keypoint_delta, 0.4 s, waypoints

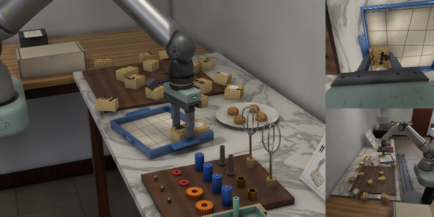R 26 599 1292, -1 100 0, -52 0 85, 53. Base. Camera 1441, -2 38 92, 100 5 0

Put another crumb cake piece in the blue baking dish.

R500501500508500487492500513 B500500500
